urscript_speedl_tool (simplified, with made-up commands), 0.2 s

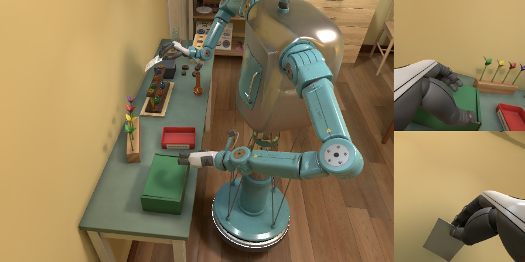R -173 720 1354, -88 40 -24, -42 -91 2, 0, tips 15 40 123, 21 51 125, 4 52 125. L -20 788 756, -32 57 76, 93 6 36, 56, tips 15 -11 125, 21 -82 125, 4 -82 125. Base. Camera 962, 0 67 74, 100 0 0

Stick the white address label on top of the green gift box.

right: speedl(in_tool([0.239, 0.002, 0.028, 0.01, 0.12, -0.05]), a=5)
right: rq_move(255)
right: set_thumb([0.000, 0.000, 0.000])
right: set_index([0.000, 0.000, 0.000])
right: set_middle([0.000, 0.000, 0.000])
left: speedl(in_tool([0.000, 0.000, 0.000, 0.00, 0.00, 0.00]), a=5)
left: rq_move(108)
left: set_thumb([0.000, 0.000, 0.000])
left: set_index([0.000, 0.000, 0.000])
left: set_middle([0.000, 0.000, 0.000])
set_base([0.000, 0.000, 0.00])
